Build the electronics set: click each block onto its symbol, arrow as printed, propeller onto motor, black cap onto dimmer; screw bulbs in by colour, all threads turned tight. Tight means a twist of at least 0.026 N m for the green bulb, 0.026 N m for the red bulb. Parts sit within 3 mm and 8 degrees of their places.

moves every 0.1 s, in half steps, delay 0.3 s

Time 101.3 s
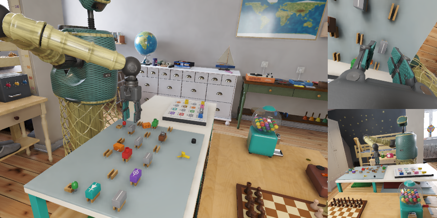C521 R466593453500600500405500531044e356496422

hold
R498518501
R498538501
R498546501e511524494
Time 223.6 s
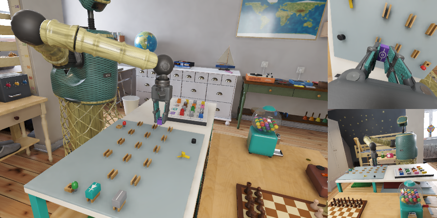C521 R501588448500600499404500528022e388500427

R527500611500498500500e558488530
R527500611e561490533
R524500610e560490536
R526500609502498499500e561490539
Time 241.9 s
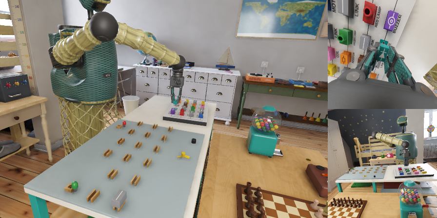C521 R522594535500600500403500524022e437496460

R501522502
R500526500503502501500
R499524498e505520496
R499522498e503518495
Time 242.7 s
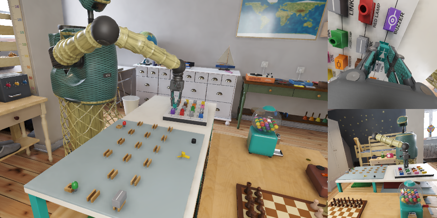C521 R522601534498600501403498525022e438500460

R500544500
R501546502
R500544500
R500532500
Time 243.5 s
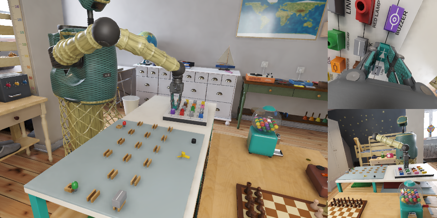C521 R523604534499600501403499525022e439501460

R500502500
R500494500
hold
hold
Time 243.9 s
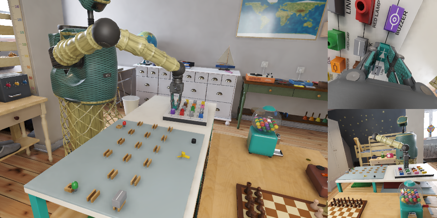C521 R523604534499600501403499525022e439502460

hold
R500494500501500502516
hold
hold
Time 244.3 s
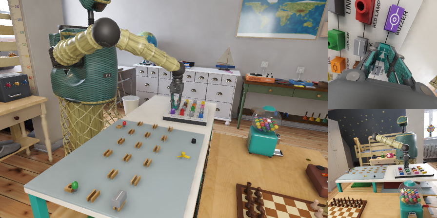C521 R523604534499600501403499525022e439501460

hold
R500502500
R501502502
hold
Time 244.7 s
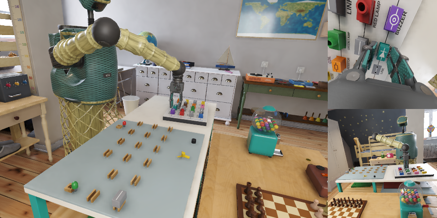C521 R523603534498600501403498525038e439501460

hold
hold
hold
R500484500
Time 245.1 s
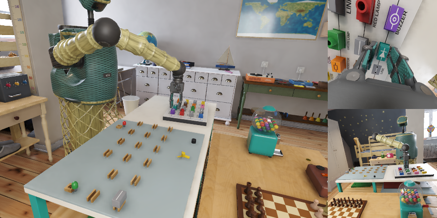C521 R523603535498600501403498525038e439501460

R499466496
R492448473e471476480
R484442444e452476463
R480458416e443484451
R476480403500500500506e439494448
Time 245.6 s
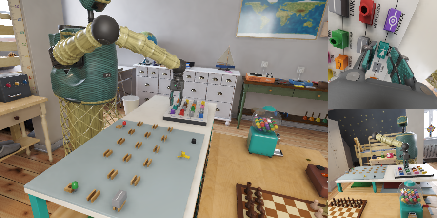C521 R522598534498600501403498525038e438499460

R474496397e437502447
R473500395e435506447
R475500395500502500500e436506451
R473498395e437508455
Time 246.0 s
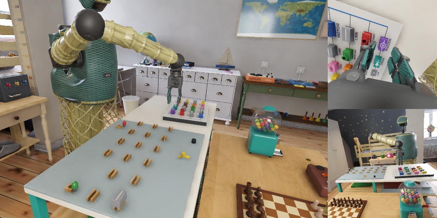C521 R517591512499600501403499525044e423496448

R473498395498502501500e436508457
R473500395e440508462
R475500395e439508465
R475500395e442510468
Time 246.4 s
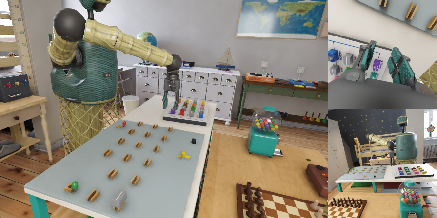C521 R511591489499600501403499526044e409497437

R473500395498502501500e442510470
R473500395e445510473
R475500395500502500500e448510476
R476498397e451514478
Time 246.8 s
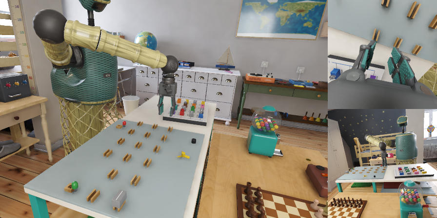C521 R505591466499600501404499527044e396500430

R474498397497502499500e454516479
R474500397
R473500395
R474500397500502500500e464514486
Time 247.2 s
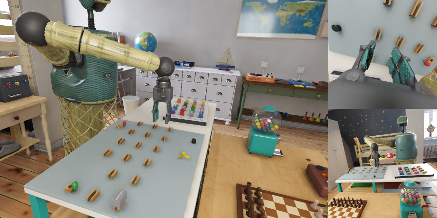C521 R500591446499600501404499528044e387502426

R474500397e469518487
R474500397e474516489
R473498395e476514491
R476498397498502501500e481514493
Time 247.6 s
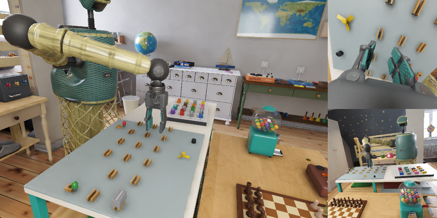C521 R494591423500600501404499529044e378505423

R476498397e486514494
R476500397e490516495
R473498395497502499500e494512495
R474500397e499516496
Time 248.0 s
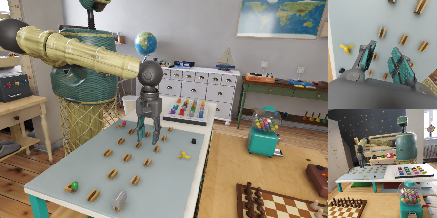C521 R488591397499600501405499530044e372509420

R476498397e506516498
R476498397e515516500
R474500397498502501500e519520500
R475500401e526522502
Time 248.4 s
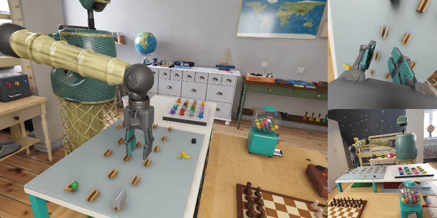C521 R482591377500600501405500530044e372512419

R480502410e531522505
R483506426e531522505
R489506451e522518503
R493508473
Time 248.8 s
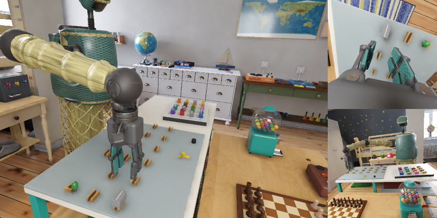C521 R476591355500600501405499531044e376516420

R501504489
R502502499
R503498503
hold
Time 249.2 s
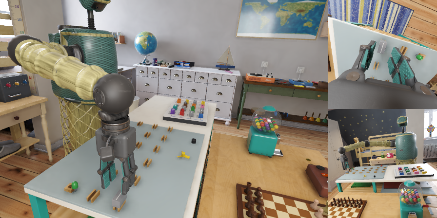C521 R474593345500600501405500531044e381521420

hold
hold
hold
hold
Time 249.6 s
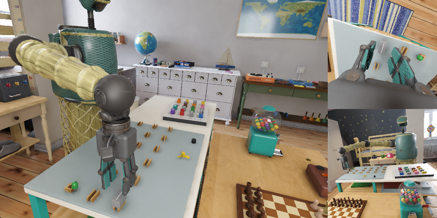C521 R474593345500600500405500531044e382521420

hold
R501518502
R501538502
R499550503
R498544501499500498500
R498532501
R501518502
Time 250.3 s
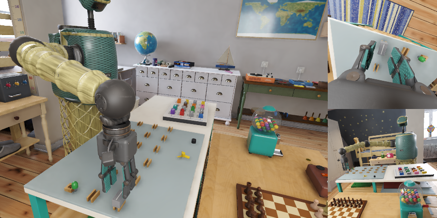C521 R474597345500600500405500531044e382523420

R501508502
hold
R500498500498500501460
R501498502498500501460
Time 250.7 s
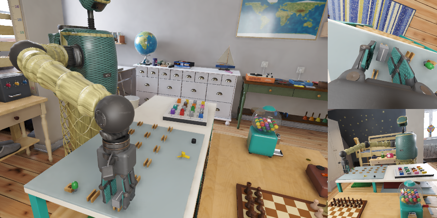C521 R474605345501600500405500531044e382526420

R501498502500500500460
R501498502500500500472
hold
hold
